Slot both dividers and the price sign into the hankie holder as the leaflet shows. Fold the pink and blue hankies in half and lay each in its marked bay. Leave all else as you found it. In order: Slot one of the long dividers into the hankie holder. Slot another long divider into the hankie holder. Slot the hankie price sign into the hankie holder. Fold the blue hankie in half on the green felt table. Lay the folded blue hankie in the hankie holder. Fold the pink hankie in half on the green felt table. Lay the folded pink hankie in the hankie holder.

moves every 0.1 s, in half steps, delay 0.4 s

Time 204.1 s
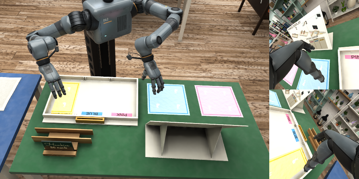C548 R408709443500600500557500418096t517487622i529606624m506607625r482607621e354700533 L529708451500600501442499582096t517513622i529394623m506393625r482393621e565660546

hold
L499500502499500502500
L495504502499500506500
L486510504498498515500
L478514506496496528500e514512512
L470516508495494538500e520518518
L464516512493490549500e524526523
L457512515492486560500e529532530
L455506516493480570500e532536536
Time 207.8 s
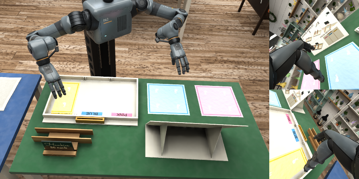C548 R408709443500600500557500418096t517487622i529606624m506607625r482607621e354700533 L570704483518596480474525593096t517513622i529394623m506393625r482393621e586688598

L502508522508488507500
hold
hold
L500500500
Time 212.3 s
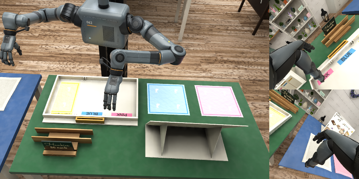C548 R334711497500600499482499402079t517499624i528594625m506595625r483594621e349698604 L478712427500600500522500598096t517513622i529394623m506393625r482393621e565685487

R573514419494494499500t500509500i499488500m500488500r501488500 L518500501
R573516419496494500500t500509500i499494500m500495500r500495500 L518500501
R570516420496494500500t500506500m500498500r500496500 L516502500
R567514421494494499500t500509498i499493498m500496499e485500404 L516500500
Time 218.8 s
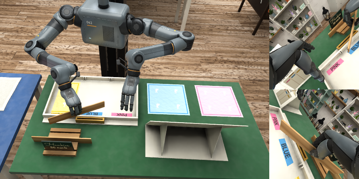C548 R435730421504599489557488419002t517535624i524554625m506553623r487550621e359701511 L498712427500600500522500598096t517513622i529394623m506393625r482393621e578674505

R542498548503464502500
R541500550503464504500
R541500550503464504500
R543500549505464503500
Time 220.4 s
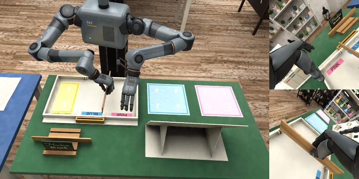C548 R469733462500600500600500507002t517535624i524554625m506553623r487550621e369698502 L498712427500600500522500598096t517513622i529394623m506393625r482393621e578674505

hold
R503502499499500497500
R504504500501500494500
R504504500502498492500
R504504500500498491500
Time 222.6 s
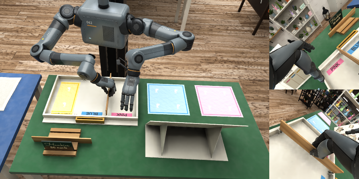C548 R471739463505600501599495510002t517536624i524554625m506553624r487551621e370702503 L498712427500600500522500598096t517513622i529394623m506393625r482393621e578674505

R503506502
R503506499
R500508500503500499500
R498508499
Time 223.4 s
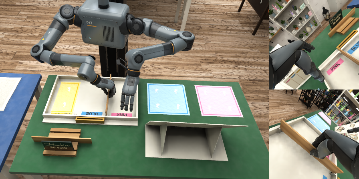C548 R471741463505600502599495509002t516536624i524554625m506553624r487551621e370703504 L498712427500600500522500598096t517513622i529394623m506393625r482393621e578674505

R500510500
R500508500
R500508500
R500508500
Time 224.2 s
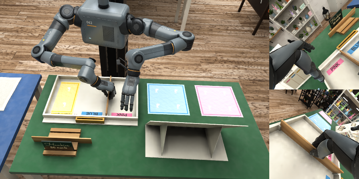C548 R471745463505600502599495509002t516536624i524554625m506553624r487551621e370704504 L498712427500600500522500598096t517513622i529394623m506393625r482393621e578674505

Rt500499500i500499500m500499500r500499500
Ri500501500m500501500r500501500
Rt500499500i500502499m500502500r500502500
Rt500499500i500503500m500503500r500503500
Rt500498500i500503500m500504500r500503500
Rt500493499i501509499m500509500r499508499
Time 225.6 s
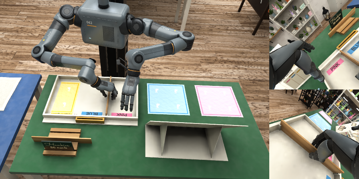C548 R471746463505600502599495510024t516526623i525567625m506566625r486567621e370705504 L498712427500600500522500598096t517513622i529394623m506393625r482393621e578674505

R503466502e498482492
R499444493500506500500e492472489
R493426480499516497500
R481434464497524496500
R468458450496530495500
R460480444496534495500
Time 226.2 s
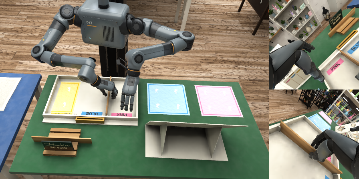C548 R471743463505600502599495509024t517526623i525567625m506567625r486567621e370703504 L498712427500600500522500598096t517513622i529394623m506393625r482393621e578674505

R456492443496536495500
R456494443496536495500
R459494443496534495500
R459494443495534497500
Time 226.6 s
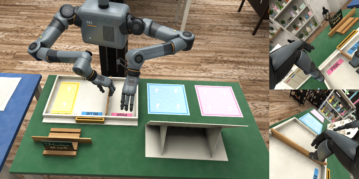C548 R468730456507600499599493493024t517526623i525567625m506567625r486567621e366698503 L498712427500600500522500598096t517513622i529394623m506393625r482393621e578674505

R459494443495536497500
R459494443496536495500
R458494444496534495500
R458494444495534497500
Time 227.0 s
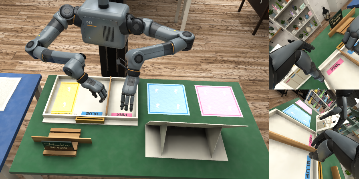C548 R459728443510599494594489468024t517526623i525567625m506567625r486567621e362699507 L498712427500600500522500598096t517513622i529394623m506393625r482393621e578674505

R459494443495536497500
R460494444496536495500
R460494444494534494500
R459494443493534496500
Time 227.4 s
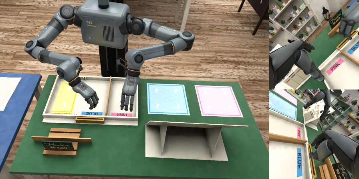C548 R450727430511599489582485445024t517526623i525567625m506567625r486567621e360700509 L498712427500600500522500598096t517513622i529394623m506393625r482393621e578674505

R459498443495536497500
R458504444496536495500
R459508445496534495500
R460512444495534497500
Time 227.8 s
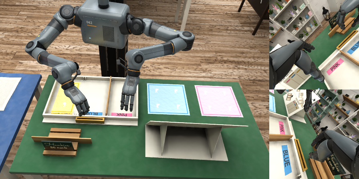C548 R441726418510598483564480426024t517526623i525567625m506567625r486567621e361701509 L498712427500600500522500598096t517513622i529394623m506393625r482393621e578674505

R460516444495536497500e523508488
R460520444495536497500
R461522446495532497500
R468520455495528497500
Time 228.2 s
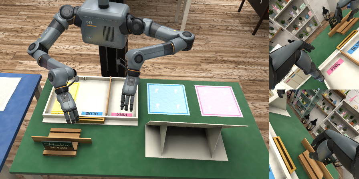C548 R432726405508597478542476413024t517526623i525567625m506567625r486567621e364703508 L498712427500600500522500598096t517513622i529394623m506393625r482393621e578674505

R476516466497522498500
R487510479498514499500
hold
R498498499
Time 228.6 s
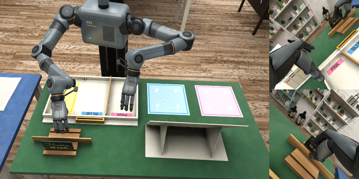C548 R424730394504596474521473406024t517526623i525567625m506567625r486567621e370705505 L498712427500600500522500598096t517513622i529394623m506393625r482393621e578674505

hold
R500500500
R497510501498500499500
R490524501
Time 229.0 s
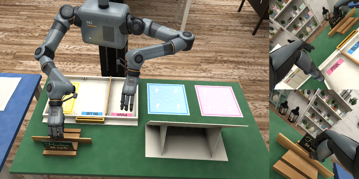C548 R419733388502596472507472404024t517526623i525567625m506567625r486567621e374706503 L498712427500600500522500598096t517513622i529394623m506393625r482393621e578674505

R487536502
R490544501
R497544501
R500540500
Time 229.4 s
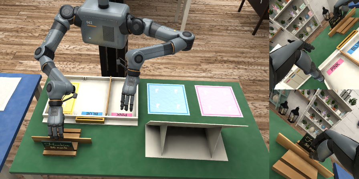C548 R419733388502596471507471405024t517526623i525567625m506567625r486567621e374707504 L498712427500600500522500598096t517513622i529394623m506393625r482393621e578674505

R500530500
hold
hold
hold
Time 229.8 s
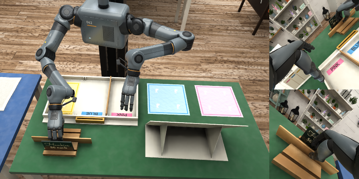C548 R417742388502596471507471405024t517526623i525567625m506567625r486567621e374710506 L498712427500600500522500598096t517513622i529394623m506393625r482393621e578674505

hold
Rt500503500i500497500m500497500r500497500
Rt500505500i499494500m500495500r500495500
Rt500505500m500495500
Rt500504500i499494500m500495500r500495500
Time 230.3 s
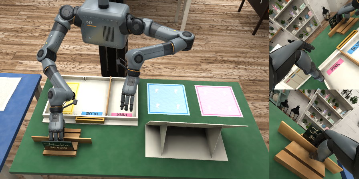C548 R417746388502596471507471405024t517526623i525567625m506567625r486567621e375711506 L498712427500600500522500598096t517513622i529394623m506393625r482393621e578674505

Rt500504500i499494500m500495500r500495500
Rt500504500i499494500m500494500r500495500
Rt500504500i499494500m500494500r500495500
Rt500504500i499494500m500494500r500495500
Rt500502499i500497498m500499499r501493500
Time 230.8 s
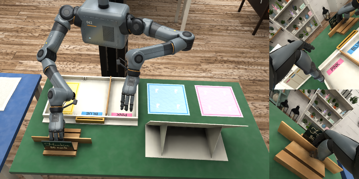C548 R417745388502596471507471405014t517531624i525562625m506562625r486563621e375711506 L498712427500600500522500598096t517513622i529394623m506393625r482393621e578674505

Rt500507497i500495497m500500498r501494500
Rt501513495i500494496m500499498
Rt501514496m500498499r500497499
Rt501512496r500496498
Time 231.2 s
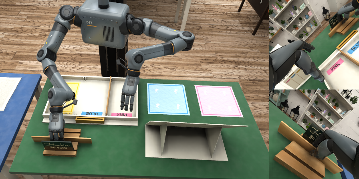C548 R417745388502596471507471405004t517535624i524555626m506554625r487556621e375711506 L498712427500600500522500598096t517513622i529394623m506393625r482393621e578674505

Ri499493498
R500496500
R500480500
R500460500
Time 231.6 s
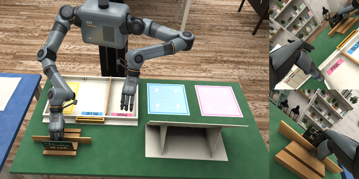C548 R417746388502596471507471405002t517536623i524555624m506554624r487552622e375711506 L498712427500600500522500598096t517513622i529394623m506393625r482393621e578674505

R500446500
R500444504500498500500e482476492
R501448519501490503500
R502454533503480504500
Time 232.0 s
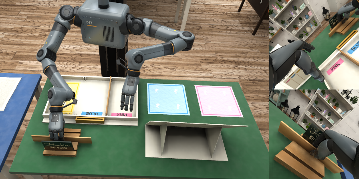C548 R417744388502596471507471405002t517536623i524554625m506554624r487551621e375711506 L498712427500600500522500598096t517513622i529394623m506393625r482393621e578674505

R504474546504472505500
R506490556504468505500
R506500558506466506500
R506500558506464506500
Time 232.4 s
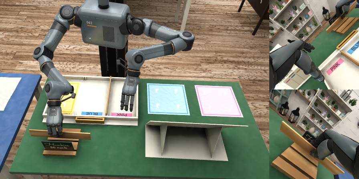C548 R417734389503596471509471405002t517536623i524554625m506553624r487551621e371707505 L498712427500600500522500598096t517513622i529394623m506393625r482393621e578674505

R508500559506462506500
R507500561506464506500
R507500561506464506500
R506500558506464506500
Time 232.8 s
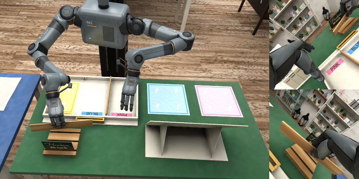C548 R418729401505597474532474409002t517536623i524554625m506553624r487551621e361704510 L498712427500600500522500598096t517513622i529394623m506393625r482393621e578674505

R507500557506464506500
R506500558506464506500
R508500559506464506500
R508500559508464507500e482476513
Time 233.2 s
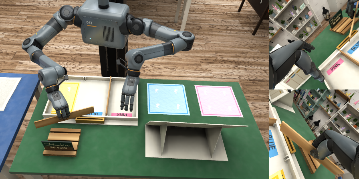C548 R420729414507598479557479420002t517536623i524554625m506553624r487551621e353700516 L498712427500600500522500598096t517513622i529394623m506393625r482393621e578674505

R508500559508464507500e485478510
R506500558506464506500e487482511
R506500558507464504500
R506500558506464506500
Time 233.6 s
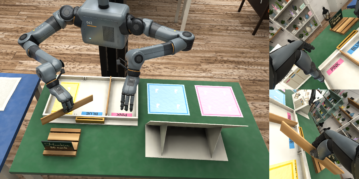C548 R422729427507599485576485437002t517536623i524554625m506553624r487551621e348696520 L498712427500600500522500598096t517513622i529394623m506393625r482393621e578674505

R508500559506464506500
R508502559506464506500
R509500558506464506500
R507500557508464507500
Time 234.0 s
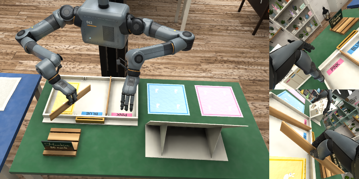C548 R423729440506599490591491459002t517536623i524554625m506553624r487551621e345692523 L498712427500600500522500598096t517513622i529394623m506393625r482393621e578674505

R507504557506466506500t502512496m500498499r500498499
R506512551506470506500
R504526534504480505500
R503534515502490501500
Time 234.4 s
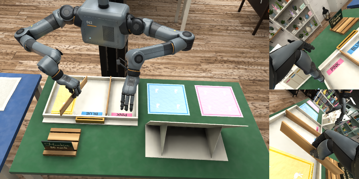C548 R425730453504600495599496485002t517536623i524554625m506553624r487551621e344691524 L498712427500600500522500598096t517513622i529394623m506393625r482393621e578674505

R502526505502496501500
hold
hold
hold
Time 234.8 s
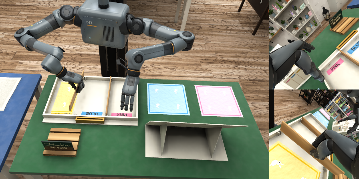C548 R426732463500600499600500506002t517536623i524554625m506553623r487550621e343691525 L498712427500600500522500598096t517513622i529394623m506393625r482393621e578674505

hold
R501500498500500496500
R501502498501498494500
R502502501502498492500
R502502501502498492500
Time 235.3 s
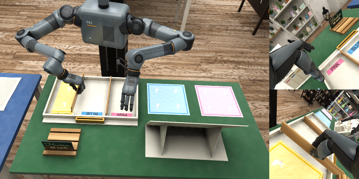C548 R426736464500600500600500508002t517536623i524554625m506553623r487550621e344692525 L498712427500600500522500598096t517513622i529394623m506393625r482393621e578674505

R502502501502498492500
R503502499502498492500
R503502499502498492500
R501502498501498494500
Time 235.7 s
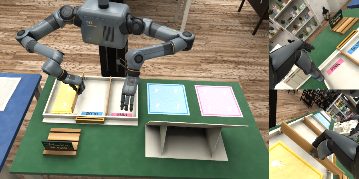C548 R427736464505600501600495509002t517536623i524554625m506553623r487550621e344693525 L498712427500600500522500598096t517513622i529394623m506393625r482393621e578674505

R502502501501498494500
R502502501501498494500
hold
hold
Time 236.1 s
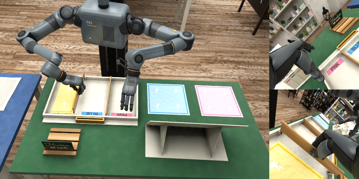C548 R428737464510599502599490510002t517536623i524554625m506553623r487550621e344695526 L498712427500600500522500598096t517513622i529394623m506393625r482393621e578674505

hold
hold
R500498500501498498500
R498500499
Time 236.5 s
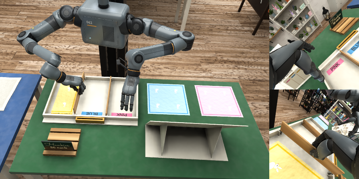C548 R428737464513599503598486511002t517536623i524554625m506553623r487550621e345696526 L498712427500600500522500598096t517513622i529394623m506393625r482393621e578674505

R498506499
R502508501
hold
R502502501
R499504502
R498504503
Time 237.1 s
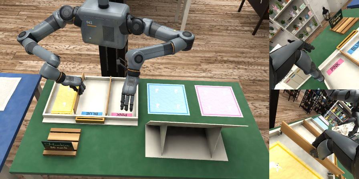C548 R428737463514599504598485512002t517536623i524554625m506553623r487550621e345697526 L498712427500600500522500598096t517513622i529394623m506393625r482393621e578674505

R495504504
hold
R502504501
R503506499
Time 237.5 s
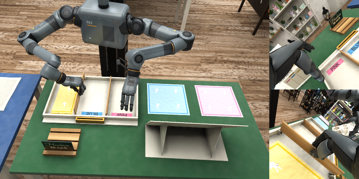C548 R428738464514599504598485512002t517536623i524554625m506553623r487550621e345697526 L498712427500600500522500598096t517513622i529394623m506393625r482393621e578674505

R503506499
R503506499502500501500
R500508500
R498508499503500499500
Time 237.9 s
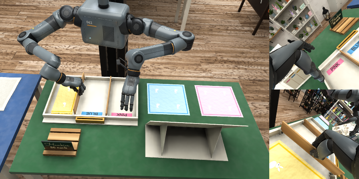C548 R428739464514599503598485512002t517536623i524554625m506553623r487550621e345697527 L498712427500600500522500598096t517513622i529394623m506393625r482393621e578674505

R498510499
R500510500
R500508500
R500508500
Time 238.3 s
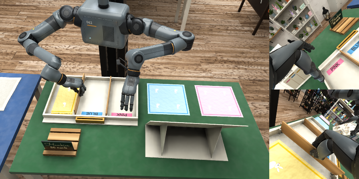C548 R428741464514599504598486512002t517536623i524554625m506553623r487550621e345698526 L498712427500600500522500598096t517513622i529394623m506393625r482393621e578674505

R500508500
R500510500t501511497
R500510500
R500508500
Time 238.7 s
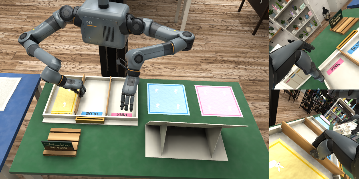C548 R428743464514599505598485512002t517536623i524554625m506553623r487550621e346699526 L498712427500600500522500598096t517513622i529394623m506393625r482393621e578674505

hold
hold
hold
R500500500
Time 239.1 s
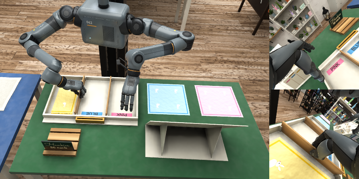C548 R428745464514599505598485512002t517536623i524554625m506553623r487550621e346700527 L498712427500600500522500598096t517513622i529394623m506393625r482393621e578674505

hold
hold
hold
R500500500
hold
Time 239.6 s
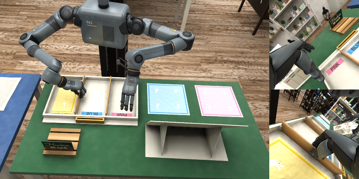C548 R428745464514599505598485512002t517536623i524554625m506553623r487550621e346700527 L498712427500600500522500598096t517513622i529394623m506393625r482393621e578674505

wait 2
Rt500508497i500495498r500499500
Rt500502500i500499500m500499500
Rt500499500i500501500m500501500r500501500
Rt500499500i500501500m500502500r500502500
Rt500498500i500502500m500503500r500502500
Rt500498500i500502500m500503500r500503500
Rt500494500i501508500m500507501r499508500
Rt500493500i501510500m500510501r499514500
Rt500495500
Rm500505500
